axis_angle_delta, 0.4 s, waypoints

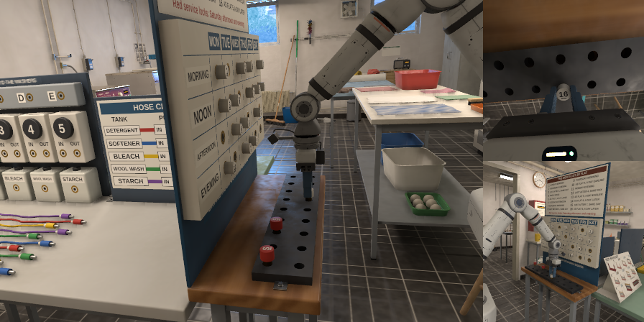R 569 49 896, -1 0 -100, 12 -99 -1, 26. Camera 400 917 1249, 36 -89 -28, -93 -36 -7

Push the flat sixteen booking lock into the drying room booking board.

position: 0.0 0.0 1.5; rotation: -0.07 -0.99 0.13 0.1; gripper: 0.0
